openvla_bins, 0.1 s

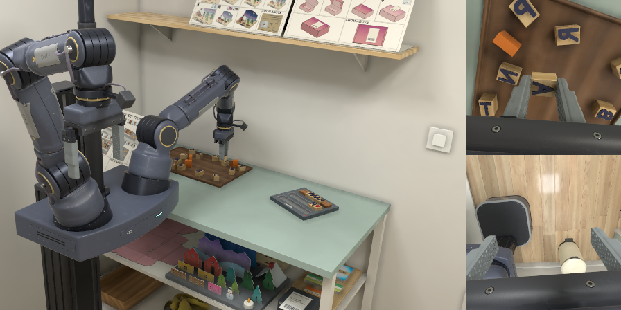R -266 14 1017, -5 93 36, -51 29 -81, 110. L -41 1 2271, -4 93 36, -36 32 -87, 29. Base. Camera 892, 5 -93 -36

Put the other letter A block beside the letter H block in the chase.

128 128 128 128 128 128 255 143 132 115 130 102 118 49 128 128 128
